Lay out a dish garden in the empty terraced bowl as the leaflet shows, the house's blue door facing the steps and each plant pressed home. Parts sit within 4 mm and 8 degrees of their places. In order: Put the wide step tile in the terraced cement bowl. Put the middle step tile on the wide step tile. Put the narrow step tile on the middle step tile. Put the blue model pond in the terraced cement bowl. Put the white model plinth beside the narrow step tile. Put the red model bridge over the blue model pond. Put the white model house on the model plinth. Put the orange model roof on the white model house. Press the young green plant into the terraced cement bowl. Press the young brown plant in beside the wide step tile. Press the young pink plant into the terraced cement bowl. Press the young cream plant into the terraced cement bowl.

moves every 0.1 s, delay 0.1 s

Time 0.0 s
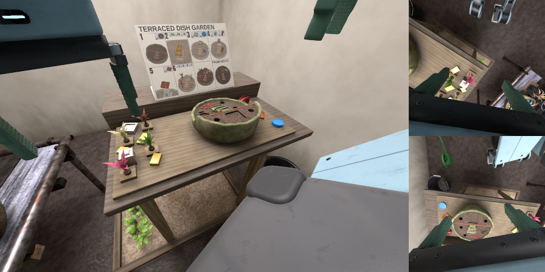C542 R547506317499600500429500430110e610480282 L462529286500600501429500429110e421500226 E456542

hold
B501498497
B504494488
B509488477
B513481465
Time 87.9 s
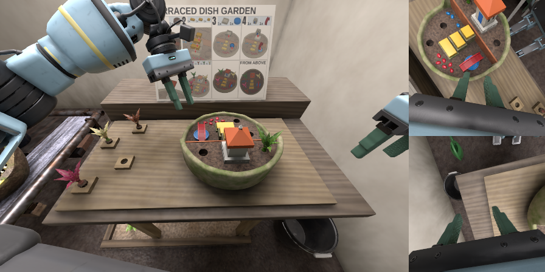C546 R593561296500600500400500498062e637527237 L484554332533588465431497427030e415531303 E509546

L450505517502490501500
L450506516501489501500
L449508516501489501500e469502485
L449509516501489500500e470501483
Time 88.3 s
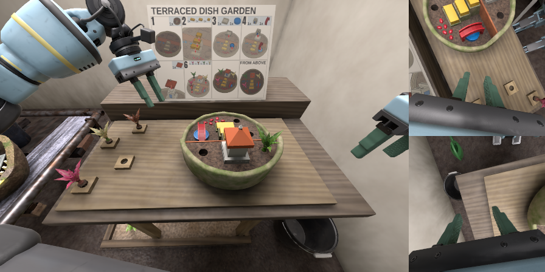C546 R593561296500600500400500498062e637527237 L459557340538589474446498416030e396533295 E509546

L450509516501489500500
L452512515501489500500
L454514514501489500500
L461514511500491500500
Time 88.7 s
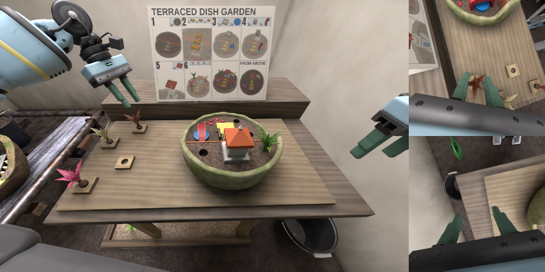C546 R593562296500600500400500498062e637528237 L440562346542589481459500409030e388535291 E509546

L471514508500493500500
L484513505500495500500
L495511502500497500500
L499506501
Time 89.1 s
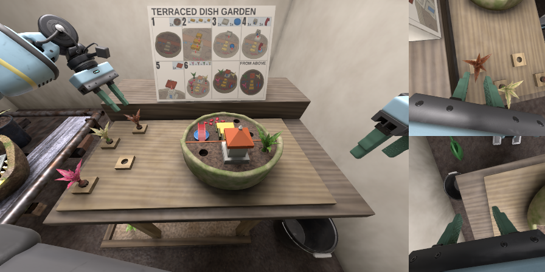C546 R593562296500600500400500498062e637528237 L429568349544589485468500405030e383538287 E509546

L500502500
hold
hold
L502507498
L505515496500500499500
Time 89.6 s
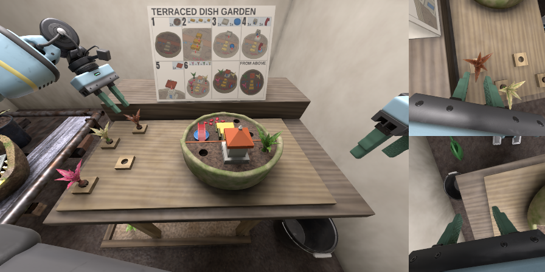C546 R593562296500600500400500498062e637528237 L429569349544589485468500405030e382539286 E509546

L510524495
L513527495
L511523496
L507515497
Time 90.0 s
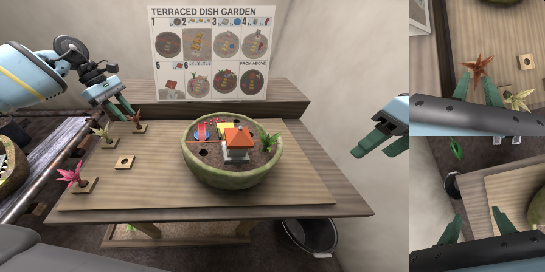C546 R593562296500600500400500498062e637528237 L433578347544588485468500405030e381543285 E509546

L504508499
hold
hold
L500500500500500500477
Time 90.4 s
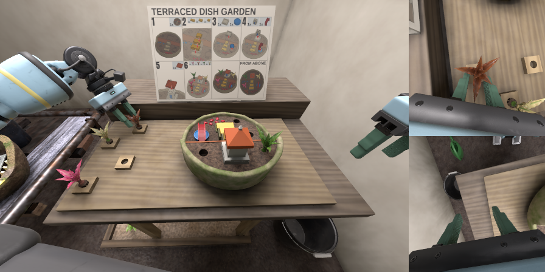C546 R593562296500600500400500498062e637528237 L435582346544588485468500405030e381545285 E509546

hold
hold
hold
hold
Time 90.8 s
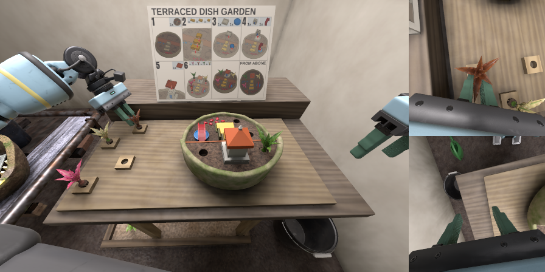C546 R593562296500600500400500498062e637528237 L435582346544588485468500405014e381545285 E509546

hold
L500493500
L501485500500498500500
L509476500500493502500e501487502
L518471499500488504500e502484502
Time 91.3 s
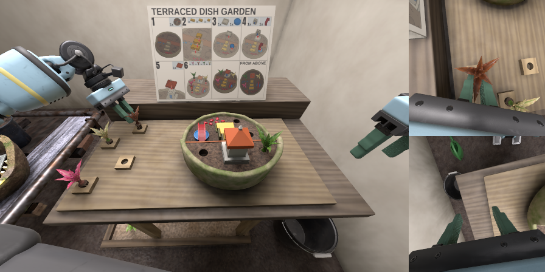C546 R593561296500600500400500498062e637527237 L436578346545588486471500404014e381544285 E509546

L530471499500485504500e507485506
L539476499500484503500
L544483498499483503500
L545486498500483503500
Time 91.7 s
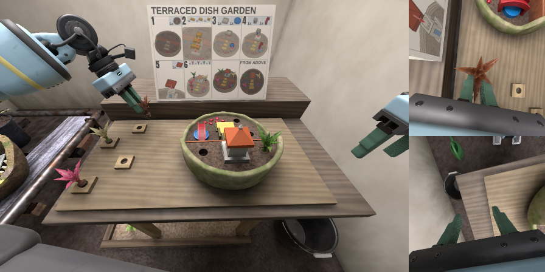C546 R593561296500600500400500498062e637527237 L450566346541591496493499400014e384537287 E509546

L546489498500483502500
L547491498501482502500
L547493498501482501500e522487512
L547495498501482501500
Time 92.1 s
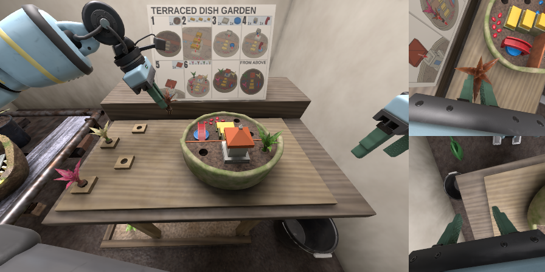C546 R593561296500600500400500498062e637527237 L473561345537592508523500403014e395531294 E509546

L547496498501482500500
L547496498501482499500
L547498498501482499500
L547500498501483499500
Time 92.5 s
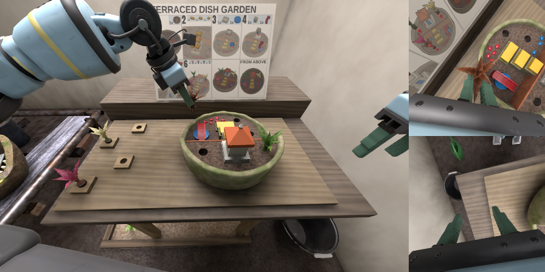C546 R593560295500600500400500498062e637527237 L491559344535592518545500411014e405527299 E509546

L547502498502483499500
L547503498502482498500
L546505498502483497500
L543507498502484497500
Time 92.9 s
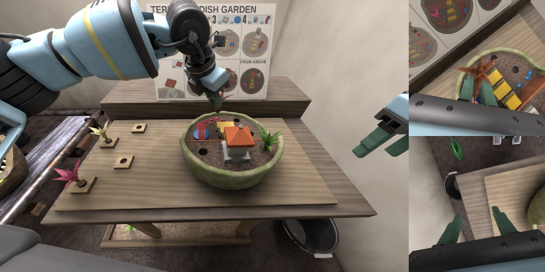C546 R593560295500600500400500498062e636527237 L512560344530591529567501426014e422524303 E509546

L536510498502486497500
L528511499502489497500e524497500
L516511499502492498500e515499500
L507508499501495499500
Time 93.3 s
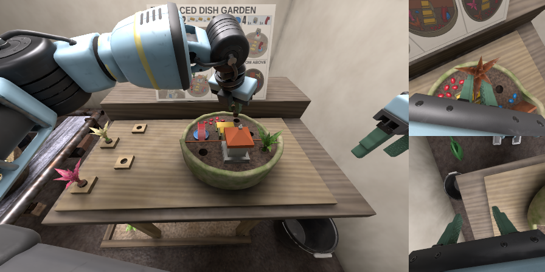C546 R593561296500600500400500498062e636527237 L526566344528588538581500441014e437523304 E509546

L502507500
hold
hold
hold
hold
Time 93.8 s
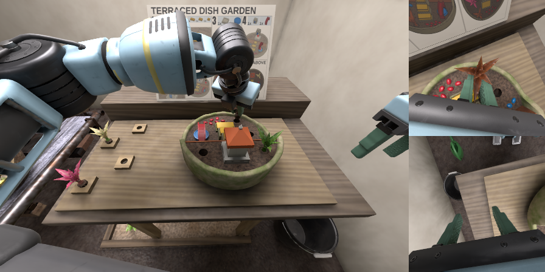C546 R593561296500600500400500498062e637527237 L527567344527589538582500442014e438524305 E509546

L499501499
L498503498
L498505498
L499506499500500499500
L500508499
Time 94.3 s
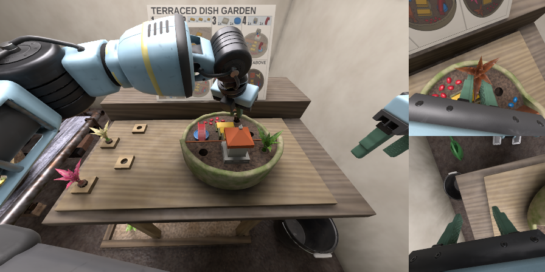C546 R593561296500600500400500498062e637527237 L526569343528588538582499442014e437525305 E509546

L500509499
L500509500
L500507501
L500505500
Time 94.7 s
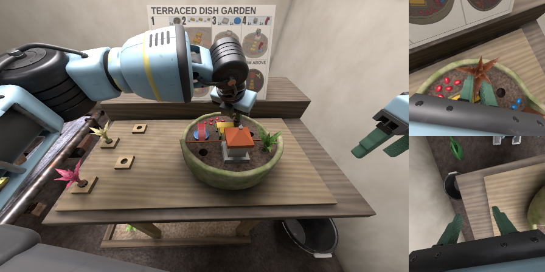C546 R593561296500600500400500498062e637527237 L526573343528588538582499442014e437527305 E509546

L500504500
hold
hold
hold
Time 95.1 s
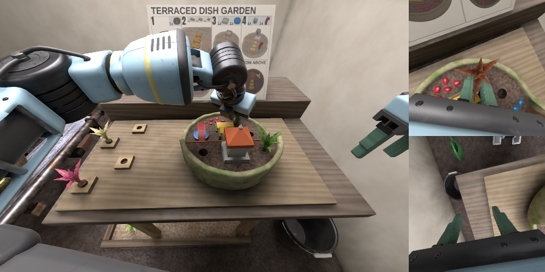C546 R593561296500600500400500498062e637527237 L526574343528588538582499442014e437528305 E509546

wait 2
L500503500
L500505500
L500507500
L500508500
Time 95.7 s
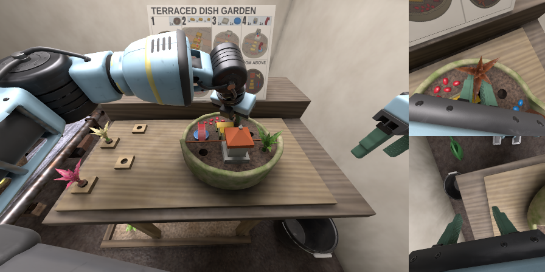C546 R593561296500600500400500498062e637527237 L527574343528588538582499442014e437528305 E509546

hold
hold
L499507500499500501500
hold
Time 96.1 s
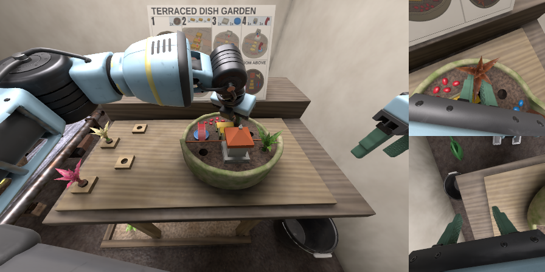C546 R593561296500600500400500498062e637527237 L527574343529587539582499442014e437528305 E509546

hold
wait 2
L500505500498500502510
L500503499496500502511
L500502499
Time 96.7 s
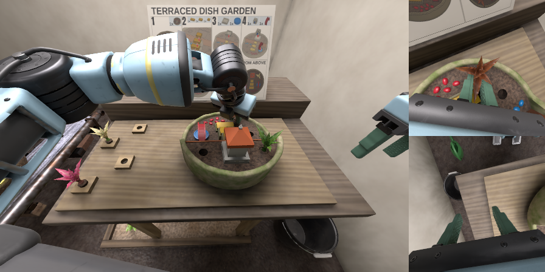C546 R593561296500600500400500498062e637527237 L527575343528588538581500442022e437528305 E509546

L500498499
L497494495
L493489491
L490480488500501501500
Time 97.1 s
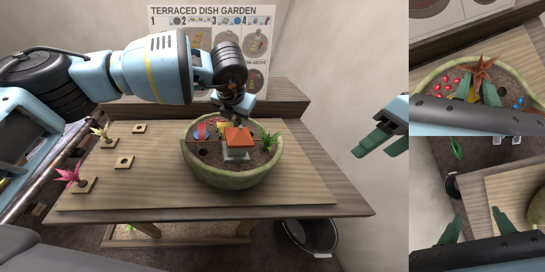C546 R593561296500600500400500498062e637527237 L526573341527589537581499442025e437528305 E509546

L486473487500502501500
L476475485499507501500
L465483483498511502500
L457489482498514503500
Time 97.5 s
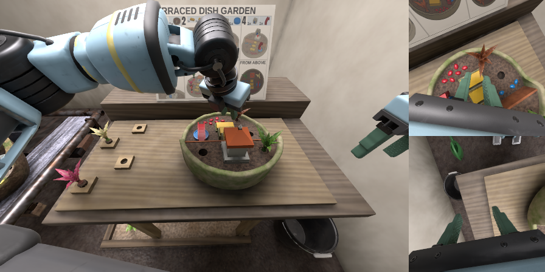C546 R593561296500600500400500498062e636527237 L517563335528590534577500436025e429523304 E509546

L453492481498515503500
L451494481497516503500e450502486
L450496482497516502500e451504483
L450497482498516501500e452507480
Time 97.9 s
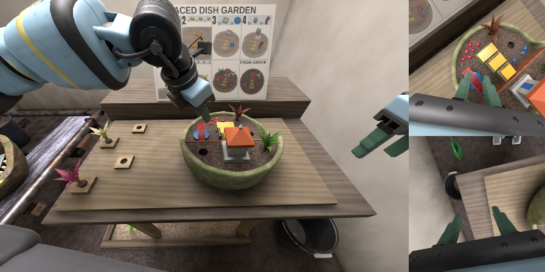C546 R593561296500600500400500498062e636527237 L494559326532592524559500419025e403523297 E509546

L450498482498516501505
L449500482498516501500
L449500482498516501500
L450500482498516500500
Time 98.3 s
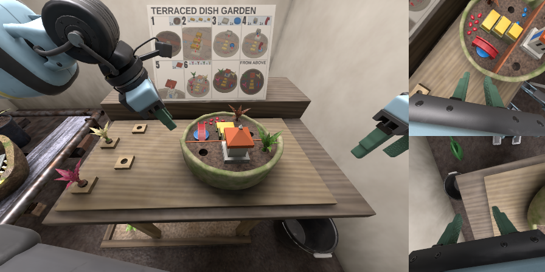C546 R593561296500600500400500498062e637527237 L472559317535593514538499407030e383528286 E509546

L450500482499516500500
L450502482499516500500e465510462
L450502482499516499500e467509460
L449503482499516498500e471510459
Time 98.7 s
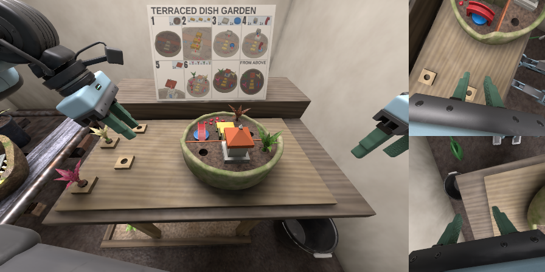C546 R593561296500600500400500498062e637527237 L451559309538592504515498401030e368533270 E509546

L449504483499516498500e475510459
L450504482499516498500e479508459
L451505482499516498500
L452507482499515497500
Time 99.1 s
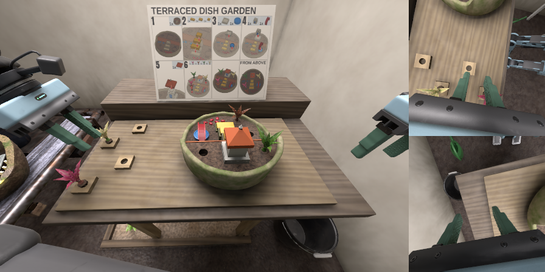C546 R593561296500600500400500498062e637527237 L429561301541591494491498400030e358537251 E509546

L455509482500514497500
L462510484500512497500
L472511487500510498500
L485511492500507499500
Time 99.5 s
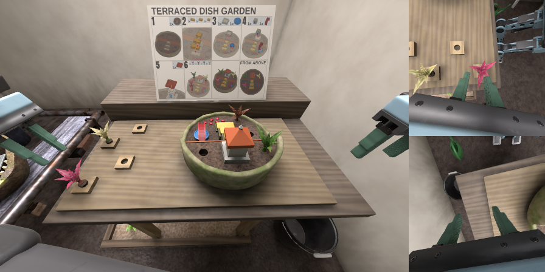C546 R593561296500600500400500498062e637527237 L414565295544589487474499403030e355539240 E509546

L494509495500504499500
L499505498
hold
L500501500
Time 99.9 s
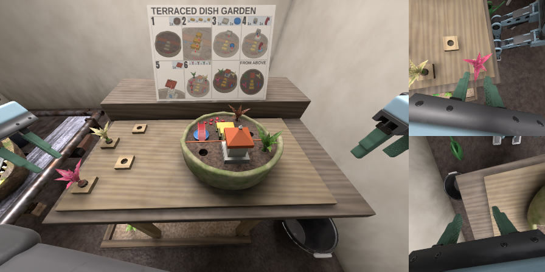C546 R593561296500600500400500498062e637527237 L411568293544588485469499405030e354539235 E509546

hold
hold
hold
L502507500
L504515498
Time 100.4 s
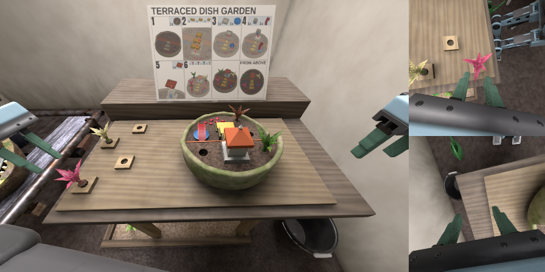C546 R593561296500600500400500498062e637527237 L411569293544588485469499405030e354540235 E509546

L509523496500501500500
L513527495
L512523496
L507515497
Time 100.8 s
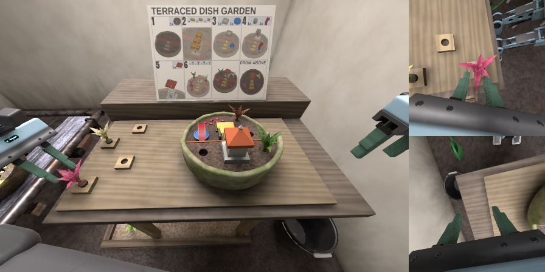C546 R593561296500600500400500498062e637527237 L416579291544588484468499405030e354540234 E509546

L503507499
L501503500
hold
hold
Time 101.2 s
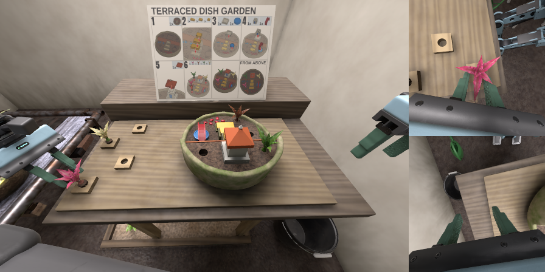C546 R593561296500600500400500498062e637527237 L417582291544588484468499405030e354540234 E509546

L500500500500500500477
hold
hold
hold
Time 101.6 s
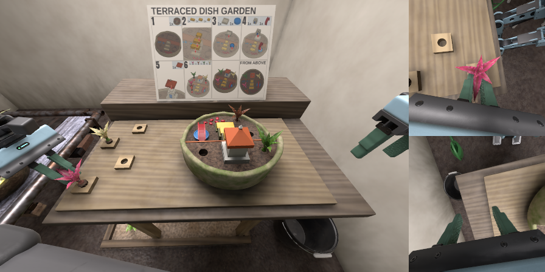C546 R593561296500600500400500498062e637527237 L417582291544588484468499405014e354540234 E509546

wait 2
L500492500
L502483501
L509470503500499500500
L518461506500498500500
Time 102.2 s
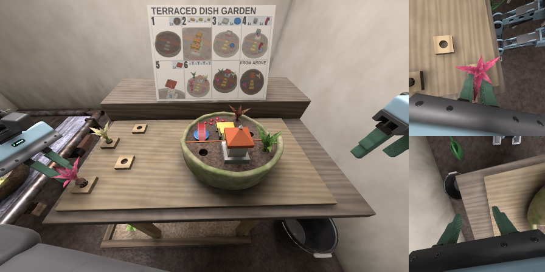C546 R593561296500600500400500498062e637527237 L417578291544589485468499405014e354540235 E509546

L529461509500497500500
L539466512500497500500
Re499500500 L545472514500498500500e516490546
L548477515500498500500e521487546
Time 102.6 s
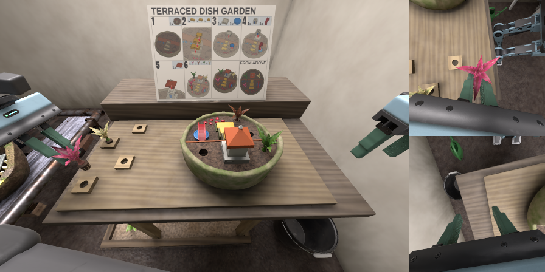C546 R593561296500600500400500498062e637527237 L429562295544589487472499404014e357538248 E509546

L550481516500497499500e523488545
L551484516500497499500e527488544
L551486516500497500500e530487542
L552489516e534488541
